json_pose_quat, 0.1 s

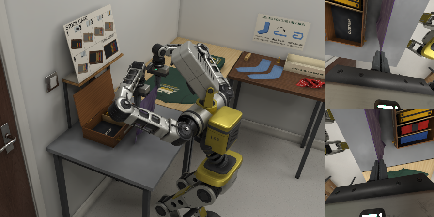R 393 -91 264, 0 0 -100, 98 18 0, 2. L 350 144 264, 0 0 -100, -98 -17 0, 2. Base. Camera -529 1288 1199, 45 -71 -55, -82 -57 6
{"right": {"position": [0.393, -0.091, 0.264], "rotation": [0.002, 0.641, 0.768, -0.001], "gripper": 0.002}, "left": {"position": [0.350, 0.144, 0.264], "rotation": [0.000, 0.766, -0.643, 0.000], "gripper": 0.002}, "base": [0.000, 0.000, 0.000]}

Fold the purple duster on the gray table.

{"right": {"position": [0.366, -0.095, 0.244], "rotation": [-0.007, 0.641, 0.768, -0.010], "gripper": 0.000}, "left": {"position": [0.324, 0.138, 0.244], "rotation": [0.009, 0.766, -0.643, -0.004], "gripper": 0.000}}
